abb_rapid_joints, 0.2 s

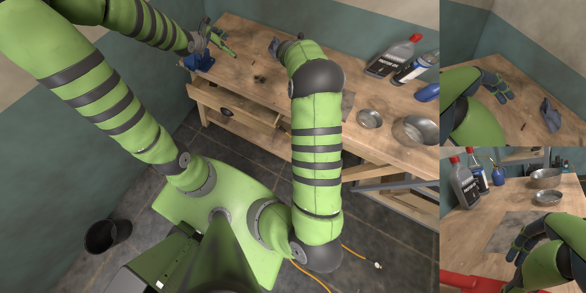R joints -47 69 -35 69 134 -55 -21, 812 -17 106, 64 0 -77, 0 -100 0, 57, tips 15 5 146, 23 77 143, 6 77 143. L joints 12 -2 -4 135 -26 -18 70, 590 316 253, 59 -61 -53, -69 -72 5, 118, tips 15 27 141, 23 -110 144, 6 -110 144. Torso joints 481. Camera 21 30 688, 31 18 -93, 51 -86 0
T_ROB_R: MoveAbsJ [-46.8,68.5,-35.3,69.2,134.5,-55.0,-20.9], vmax, fine, tool0;
T_ROB_R: g_MoveTo 56.5;
T_ROB_R: Set_thumb [14.6,5.0,145.6];
T_ROB_R: Set_index [22.9,76.5,143.5];
T_ROB_R: Set_middle [5.8,76.6,143.3];
T_ROB_L: MoveAbsJ [11.9,-1.8,-3.8,134.5,-26.0,-17.9,70.2], vmax, fine, tool0;
T_ROB_L: g_MoveTo 118.1;
T_ROB_L: Set_thumb [15.1,27.5,140.9];
T_ROB_L: Set_index [23.2,-110.2,143.8];
T_ROB_L: Set_middle [6.1,-110.3,143.7];
Set_torso [480.9];

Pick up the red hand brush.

T_ROB_R: MoveAbsJ [-43.2,74.1,-35.2,61.7,136.1,-55.2,-22.3], vmax, fine, tool0;
T_ROB_R: g_MoveTo 48.1;
T_ROB_R: Set_thumb [14.6,13.0,147.6];
T_ROB_R: Set_index [22.9,71.5,143.5];
T_ROB_R: Set_middle [5.8,74.6,143.3];
T_ROB_L: MoveAbsJ [11.9,-1.7,-3.8,134.6,-26.0,-18.1,70.2], vmax, fine, tool0;
